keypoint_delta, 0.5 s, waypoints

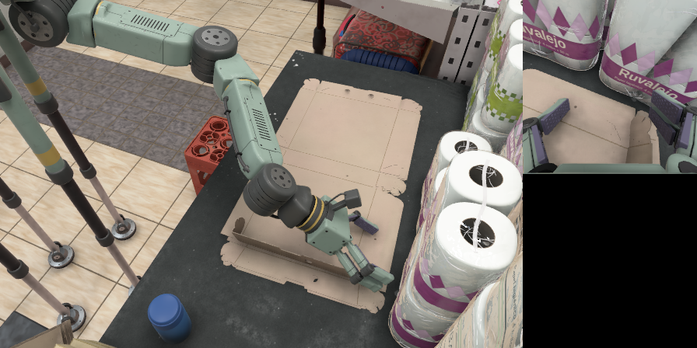R 170 707 379, 79 58 -21, -8 -25 -96, 118. Camera 735, -5 77 64, 100 6 0

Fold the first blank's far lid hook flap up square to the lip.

R501504503494500475499506518
